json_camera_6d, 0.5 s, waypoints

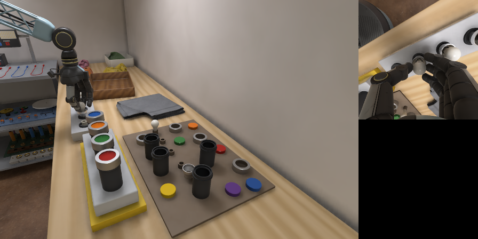R -449 -69 909, -2 88 47, 4 -47 88, 30, tips 0 -25 175, 30 21 177, 0 29 178, -30 22 177. Camera 1279, 2 -89 -46
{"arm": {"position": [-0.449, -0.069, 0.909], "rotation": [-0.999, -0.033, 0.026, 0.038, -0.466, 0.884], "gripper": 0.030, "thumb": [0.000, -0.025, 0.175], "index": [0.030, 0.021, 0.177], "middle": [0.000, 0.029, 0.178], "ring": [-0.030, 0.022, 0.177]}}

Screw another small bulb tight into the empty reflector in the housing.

{"arm": {"position": [-0.449, -0.069, 0.909], "rotation": [-1.000, -0.023, 0.013, 0.022, -0.467, 0.884], "gripper": 0.034, "thumb": [0.000, -0.026, 0.175], "index": [0.030, 0.023, 0.177], "middle": [0.000, 0.031, 0.179], "ring": [-0.030, 0.023, 0.177]}}
